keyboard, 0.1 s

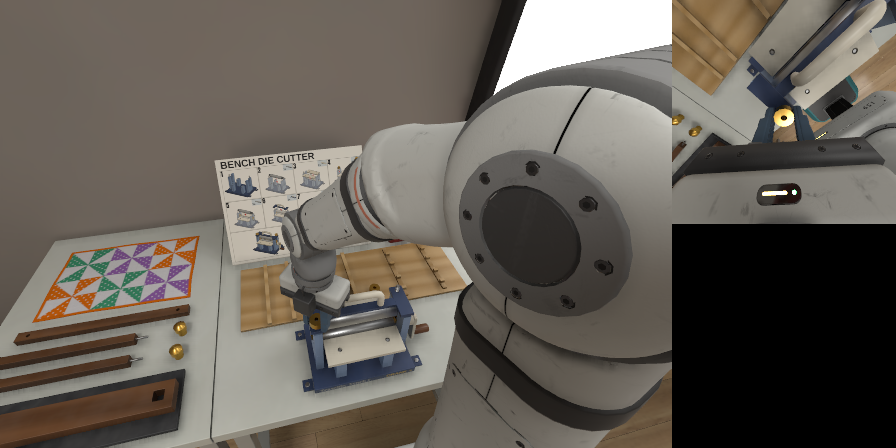R -36 528 359, 0 100 1, 90 1 -44, 26. Base. Camera 1500, 0 63 77, 100 0 0

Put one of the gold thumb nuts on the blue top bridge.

> e12 x26
